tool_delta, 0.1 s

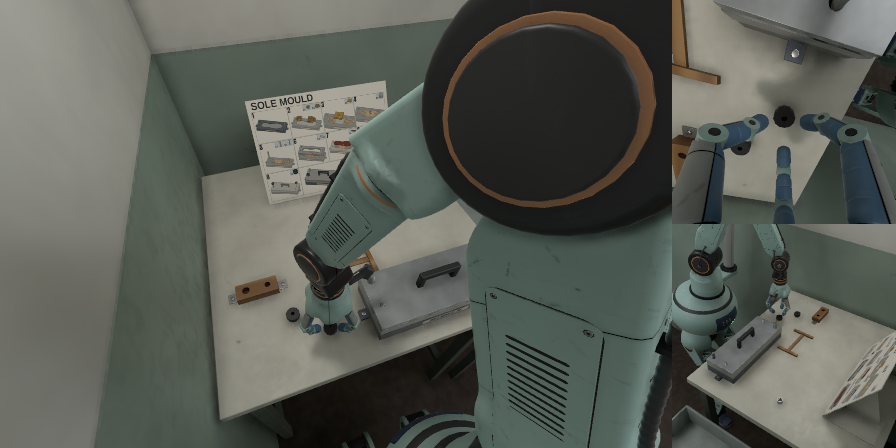R -14 616 255, 0 100 1, 6 1 -100, 42, tips 0 -29 147, 25 15 147, -25 14 147. Base. Head -19 50. Camera 1526, 0 76 65, 100 0 0

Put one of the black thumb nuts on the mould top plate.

R500500506500500500501t500500500i500500500m500500500 B500500500
